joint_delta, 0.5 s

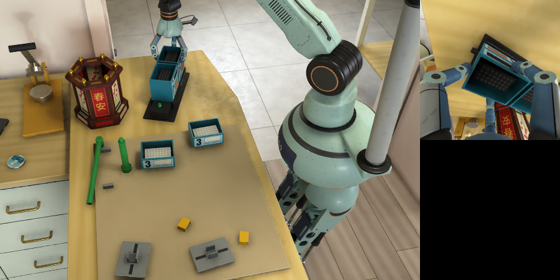R joints 48 43 81 5 53 -121, 395 -439 117, 1 1 -100, 34 94 1, 81, tips 0 -45 146, 43 26 146, -43 26 147. Torso joints 316. Base. Camera 524 940 1046, -14 -70 -70, -98 19 1

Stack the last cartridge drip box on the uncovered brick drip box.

R500501500502499498516t500490500i505502500m494503500 B500500500
